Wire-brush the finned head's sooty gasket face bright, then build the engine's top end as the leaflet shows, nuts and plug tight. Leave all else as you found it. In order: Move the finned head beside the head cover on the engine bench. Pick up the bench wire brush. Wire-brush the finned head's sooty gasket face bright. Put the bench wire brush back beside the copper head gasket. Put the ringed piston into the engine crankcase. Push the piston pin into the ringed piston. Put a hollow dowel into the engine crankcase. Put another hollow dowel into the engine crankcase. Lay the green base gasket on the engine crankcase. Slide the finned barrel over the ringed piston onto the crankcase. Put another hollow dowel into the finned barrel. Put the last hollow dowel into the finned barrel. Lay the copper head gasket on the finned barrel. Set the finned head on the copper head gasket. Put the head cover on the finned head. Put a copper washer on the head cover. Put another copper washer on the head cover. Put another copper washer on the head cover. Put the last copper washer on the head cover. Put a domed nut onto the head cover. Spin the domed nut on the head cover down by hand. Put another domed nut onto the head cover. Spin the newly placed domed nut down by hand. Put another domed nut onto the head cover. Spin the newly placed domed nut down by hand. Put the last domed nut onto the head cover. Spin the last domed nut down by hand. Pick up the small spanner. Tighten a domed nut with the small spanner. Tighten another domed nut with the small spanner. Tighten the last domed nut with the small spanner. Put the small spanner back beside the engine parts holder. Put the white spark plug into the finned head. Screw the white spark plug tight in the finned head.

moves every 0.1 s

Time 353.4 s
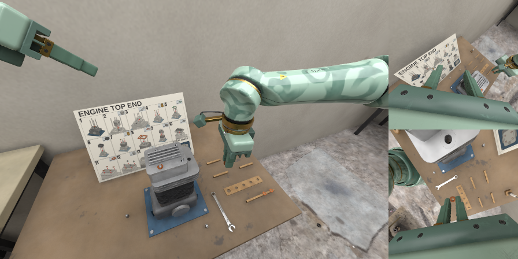C541 R521583313500600493480507598013e590517297 L442524330539571558583500444051e373531269 E500541

R463456500502461502500
R464462500502462502500
R464468501503462502500
R463474501503462501500
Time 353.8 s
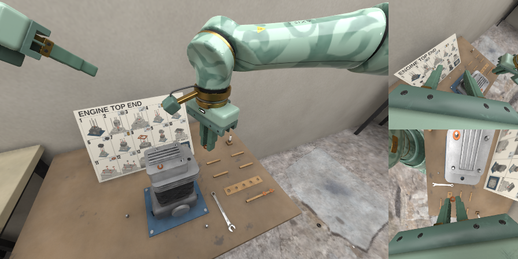C541 R506567314500600496431503572013e575506298 L442524330539571558583500444051e373531269 E500541

R463482501502462500500
R463488501502461500500
R463495501502461501500
R464500501502462501500
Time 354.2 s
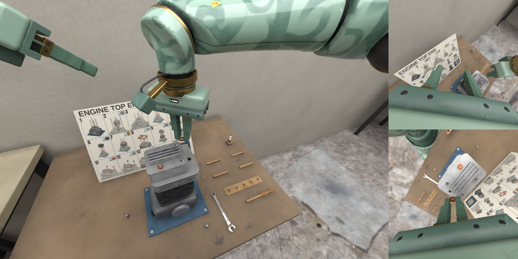C541 R490561314500600499403501524013e560502297 L442524330539571558583500444051e373531269 E500541

R468504501501466500500
R473506501501470500500
R479507501501477500500
R484507501501482500500
